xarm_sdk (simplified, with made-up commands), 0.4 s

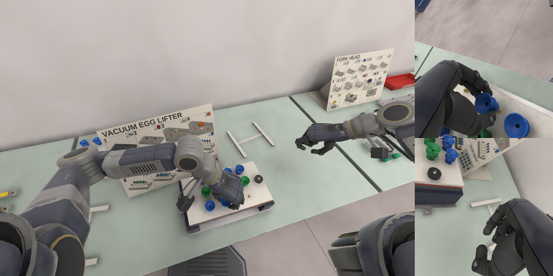R 421 -363 193, 1 0 -100, 42 91 1, 7, tips 17 30 107, 18 63 108, 7 43 74, -10 40 66, -21 39 59. L 256 -61 150, 1 0 -100, 34 94 1, 20, tips 14 -29 124, 24 -64 125, 6 -64 125, -11 -43 56, -22 -42 51. Base. Head 0 52. Camera 108 -2 673, 61 0 -79, 0 -100 0
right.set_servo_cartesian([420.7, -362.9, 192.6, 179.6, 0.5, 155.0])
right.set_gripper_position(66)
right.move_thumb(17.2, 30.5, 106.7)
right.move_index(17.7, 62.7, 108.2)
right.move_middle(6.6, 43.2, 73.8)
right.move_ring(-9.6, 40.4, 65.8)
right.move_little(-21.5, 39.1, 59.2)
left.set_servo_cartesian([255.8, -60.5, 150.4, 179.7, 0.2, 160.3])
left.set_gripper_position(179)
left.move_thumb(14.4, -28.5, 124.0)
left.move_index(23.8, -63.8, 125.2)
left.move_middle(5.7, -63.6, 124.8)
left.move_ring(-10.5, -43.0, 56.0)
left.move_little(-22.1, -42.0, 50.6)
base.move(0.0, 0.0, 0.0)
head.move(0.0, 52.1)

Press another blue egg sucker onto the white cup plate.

right.set_servo_cartesian([420.6, -362.5, 192.8, 179.7, 0.5, 155.0])
right.move_thumb(17.3, 30.4, 106.7)
right.move_index(17.7, 62.9, 107.9)
right.move_middle(6.6, 43.4, 73.3)
right.move_ring(-9.7, 40.4, 65.6)
right.move_little(-21.4, 39.3, 59.4)
left.set_servo_cartesian([257.6, -57.3, 150.6, 179.7, 0.2, 160.3])
left.set_gripper_position(47)
left.move_thumb(16.6, -46.7, 118.3)
left.move_index(22.1, -53.2, 121.7)
left.move_middle(5.5, -56.4, 121.9)
left.move_ring(-10.7, -43.3, 55.9)
left.move_little(-21.6, -41.6, 50.9)
base.move(-0.2, 0.0, 0.0)
head.move(-0.1, 52.0)
